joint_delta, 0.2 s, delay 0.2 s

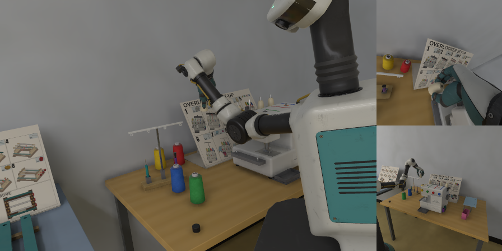R joints 74 34 71 -10 -108 35, 549 -579 1057, 4 -2 -100, 38 -92 4, 23, tips 15 27 124, 24 66 125, 6 65 125, -10 43 56, -22 42 51. Torso joints 222. Base. Camera 66 541 1277, 44 -86 -25, -90 -43 -10

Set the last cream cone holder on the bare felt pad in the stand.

R576585397496527476485t501513497i499493498m500494498r499499500l500500501 B500500500
